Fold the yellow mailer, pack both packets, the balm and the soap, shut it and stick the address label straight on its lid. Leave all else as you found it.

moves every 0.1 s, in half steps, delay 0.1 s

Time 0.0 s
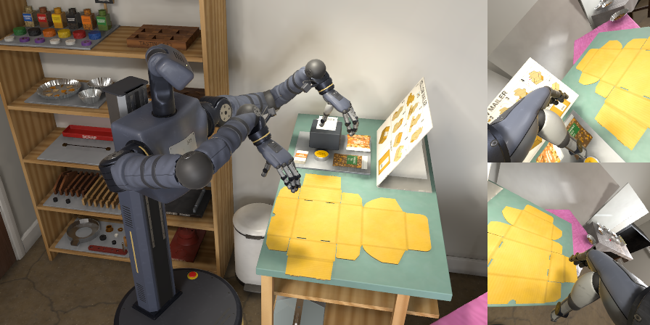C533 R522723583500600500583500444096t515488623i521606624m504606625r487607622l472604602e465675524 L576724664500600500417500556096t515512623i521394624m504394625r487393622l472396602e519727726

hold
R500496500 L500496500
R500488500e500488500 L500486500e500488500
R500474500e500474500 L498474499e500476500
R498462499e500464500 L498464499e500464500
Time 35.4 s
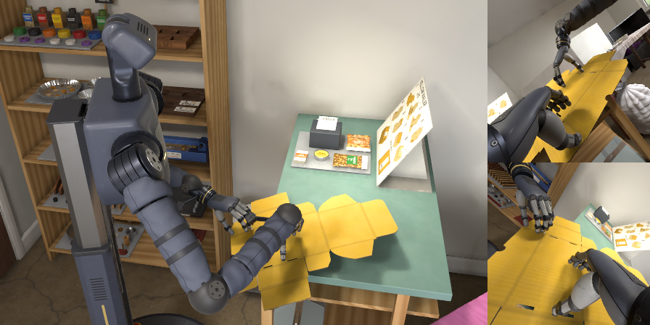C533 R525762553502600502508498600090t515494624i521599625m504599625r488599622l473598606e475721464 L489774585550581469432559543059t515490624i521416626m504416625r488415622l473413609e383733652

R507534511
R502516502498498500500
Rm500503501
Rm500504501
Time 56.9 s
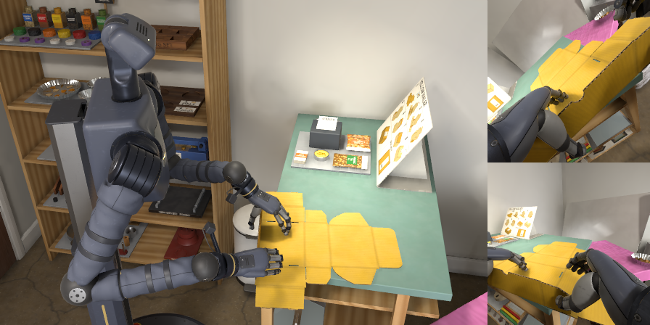C533 R508754529528570565595469492060t515510625i521584625m504584625r488585622l473587609e394734484 L513770581504600499404504528096t516508623i521394624m504393625r487394622l472397603e428745638

hold
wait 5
R529504498497496504500
R553506495497492506500 Lm501505501
R564506503497490508500
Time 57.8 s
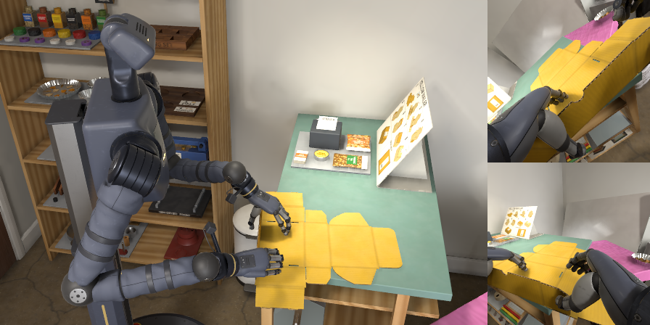C533 R510754529527571565595470494060t515510625i521584625m504584625r488585622l473587609e396735484 L513770581504600499404505528096t515508623i521394624m504393625r487394622l472397603e428745638

R561506515497492508500
R552506530497492506500
R544504543497492506500t499503500 Lt501500500
R535504549497490508500 Lm500504502
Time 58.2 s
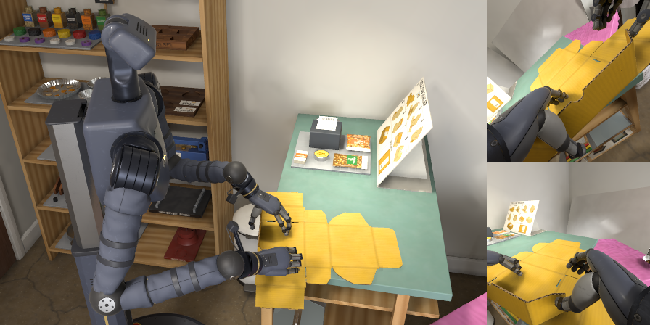C533 R522756532519573565597474501062t515507624i521584625m504584625r488585622l473587609e413741482 L513770581504600499404504528096t515508623i521394624m504394625r487394622l472397603e429745638

R525506552495488509500
R515508553494484517500t501503500
R507508551494482525500e566508517 Lm501505503
R499508550494480529500e565506515
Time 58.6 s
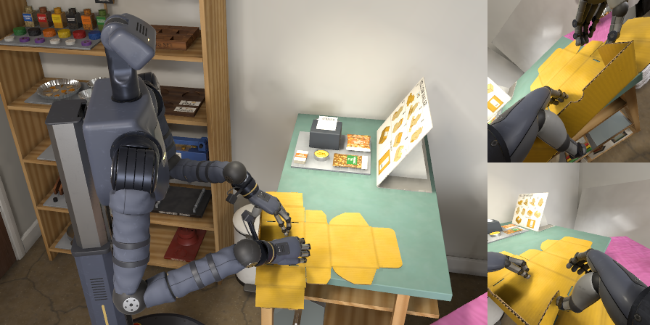C533 R526757543506577564598483511060t514509624i521584625m504584625r488585622l473587609e426745486 L513770581504600499404504528096t516508623i521394624m504393625r487394622l472397603e429745637

R491508549494480527500t502502500
R479506546495482523500t502501500 Lt499500500
R470506538497486520500
R479504523498494512500 Lm500504502
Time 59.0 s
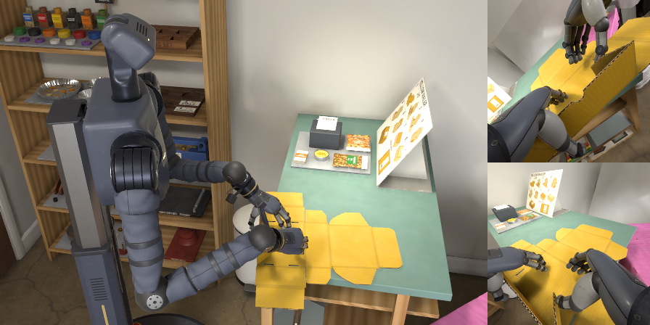C533 R523758553482578560597503525058t514511624i521584625m504584625r488585622l473587609e438745489 L513770581505600499404505528096t516508622i521394624m504394626r487394622l472397603e428745638

R497500506500500502500t502499500
R519498480501506492500t502498500
R534498458503512482500
R531498450505516477500t500498500 Lm500505501
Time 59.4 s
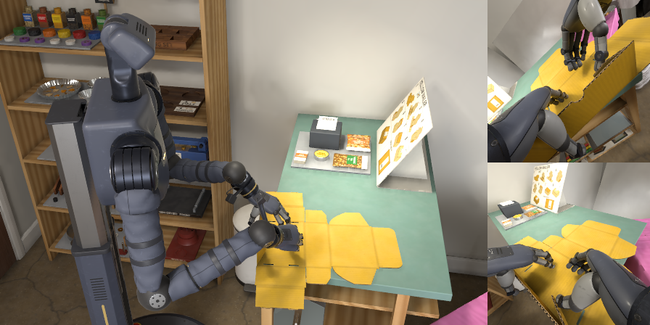C533 R521758554479578559596506526058t516511624i521584625m504584625r488585622l473587609e438745489 L513770581505600499404505528096t516508622i521394624m504393626r487394622l472397603e428745638

R519496450506518475500t500498500
R509494451506520473500t499498500
R502494446506520475500t499499500
R494492428504516482500t499500500 Lm501504502
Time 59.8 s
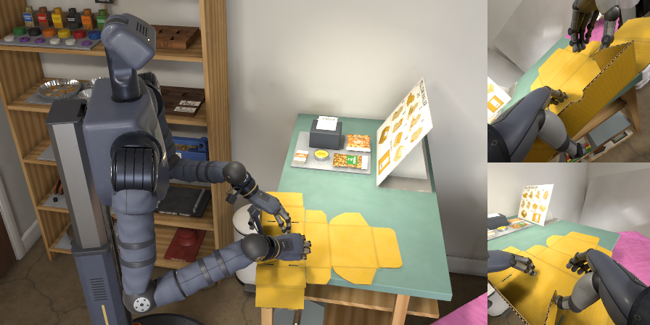C533 R526757545499578563598489516060t516510624i521584625m504584625r488585622l473587609e428745486 L513770581505600499404505528096t515508622i521394624m504394625r487394622l472397603e428745638

R491492418503510490500e453480459
R494494445
hold
R504502501500500500500
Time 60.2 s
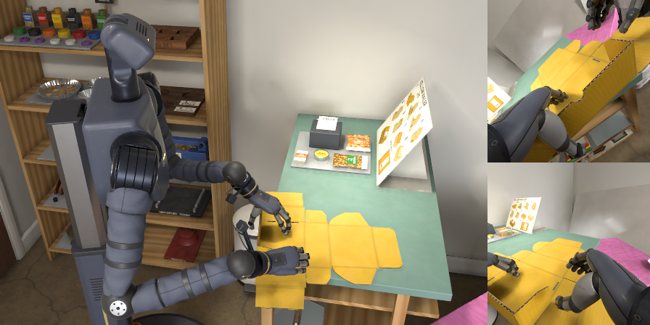C533 R525755529514575565597477505060t515509624i521584625m504584625r488585622l473587609e418741479 L513770581504600499404504528096t515508622i521394624m504393625r487394622l472397603e428745638

hold
hold
hold
hold
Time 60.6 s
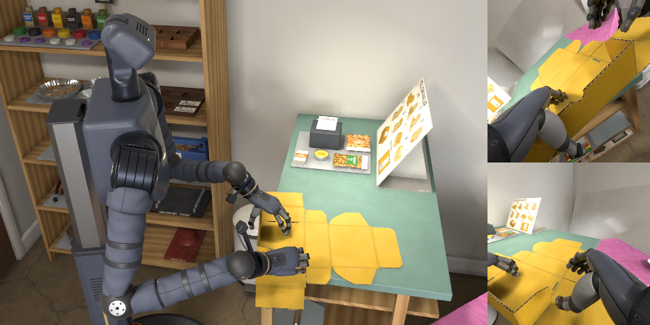C533 R525755529515575565597477505060t515509624i521584625m504584625r488585622l473587609e418741479 L513770581505600499404505528096t515508622i521394624m504393625r487394622l472397603e428745638

hold
hold
Lm500505502
hold
hold
hold
hold
Lt501500500
Lm501505502
hold
hold
hold
Lt499500500
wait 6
R515500496495488491500t500503500i500497500m500498500r500498500l500497500
R525498493492476483500t500511500i500489500m500489500r500489500l500489500
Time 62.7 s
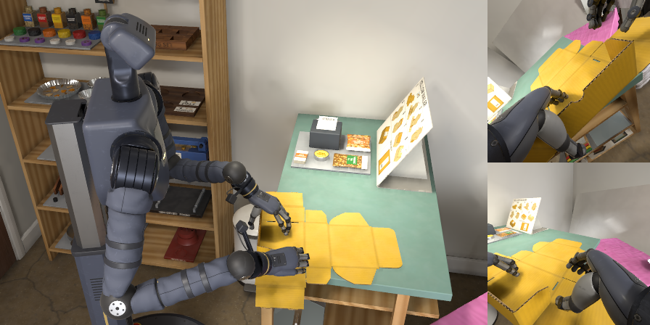C533 R525755529514575565597476506060t515509624i521584625m504584625r488585622l473587609e418741479 L513770581505600499404505528096t516508622i521394624m504393625r487394622l472397603e428745638

R530500490491472479500t500512500i500488500m500488500r500488500l500488500
R528500490491472479500t500505500i500498500m500499500r500494500l500496500
R528498490491474479500t501517497i500492499m500497499r500496500l500497500
R528498490491474479500t499500500i500499500m500499500
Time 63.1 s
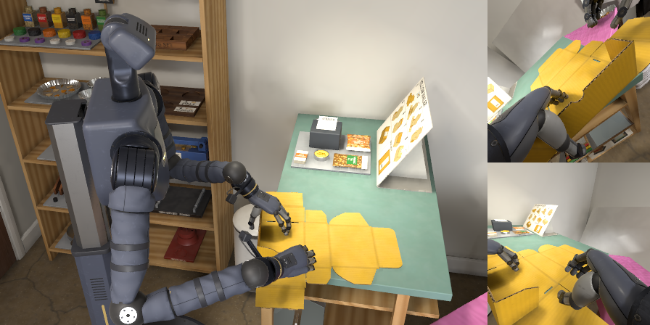C533 R530754527513577562588462528042t515519624i521575625m504576625r488575622l473576609e427737469 L513770581505600499404505528096t516508622i521394624m504394625r487394622l472397603e428745638

R530498490491472479500t501513498i500491499m500493499
R530498490491472479500t499495501i500501500m500498500
R527498492489472478500m500499500
R527498492489472478500i500503501
